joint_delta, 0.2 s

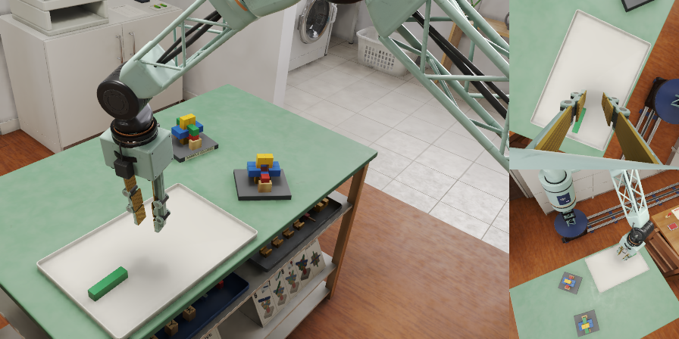R joints -16 51 84 -10 46 -83, 900 215 148, 2 -12 -99, -96 -29 1, 42. Torso joints 164. Camera 215 751 890, 49 -66 -57, -76 -64 9

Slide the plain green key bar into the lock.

R468516472504513573500
